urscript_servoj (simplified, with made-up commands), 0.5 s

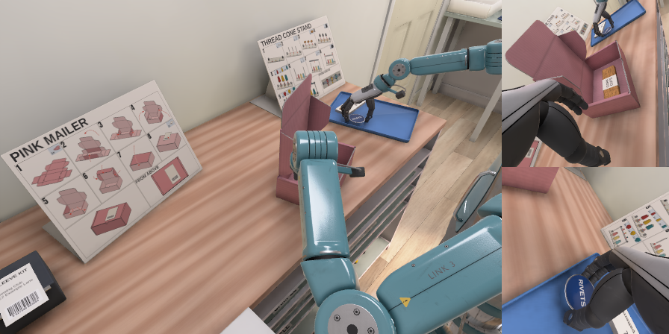R joints 69 53 -83 70 96 -35 -26, 577 -345 20, 0 0 -100, 84 54 0, 55, tips 15 11 124, 21 81 125, 4 81 125. L joints 39 55 -32 123 68 -72 1, 439 212 153, 0 0 -100, -68 73 0, 73, tips 15 -3 124, 21 -90 125, 4 -90 125. Torso joints 327. Base. Camera 157 703 698, 51 -56 -65, -74 -67 0
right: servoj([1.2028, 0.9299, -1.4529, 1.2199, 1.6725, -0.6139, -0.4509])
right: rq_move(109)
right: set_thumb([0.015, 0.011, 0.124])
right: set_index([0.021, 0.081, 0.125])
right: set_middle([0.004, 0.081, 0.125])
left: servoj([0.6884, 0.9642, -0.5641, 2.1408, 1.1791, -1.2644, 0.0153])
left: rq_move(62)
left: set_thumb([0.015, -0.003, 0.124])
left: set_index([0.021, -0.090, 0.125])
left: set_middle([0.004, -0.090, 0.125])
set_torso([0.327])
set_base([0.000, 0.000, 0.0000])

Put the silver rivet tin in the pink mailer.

right: rq_move(155)
right: set_thumb([0.017, 0.037, 0.120])
right: set_index([0.020, 0.062, 0.122])
right: set_middle([0.004, 0.072, 0.124])
left: rq_move(63)
left: set_middle([0.004, -0.091, 0.125])
